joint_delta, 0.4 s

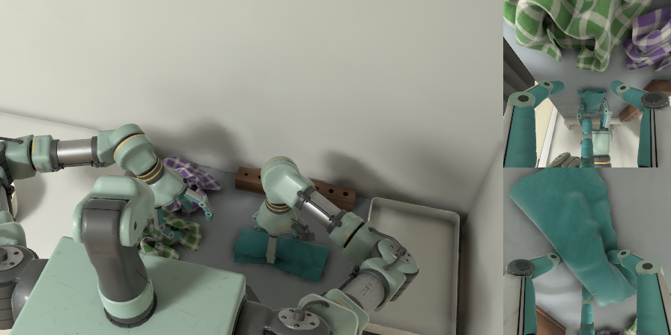R joints 55 26 -67 99 103 -124 -12, 473 -115 16, -1 0 -100, -48 87 1, 67, tips 0 -43 146, 35 20 146, -36 21 146. L joints 69 42 -82 114 -118 76 77, 439 79 97, 0 -47 -88, 86 44 -24, 79, tips 0 48 147, 41 -24 147, -42 -24 147. Torso joints 386. Camera -302 -239 1205, 63 15 -76, 24 -97 0

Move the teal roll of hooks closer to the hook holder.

R501500499503501499503483t500507500i494497500m506496499 L500500500500500500500501t500500500i501500500m500500500
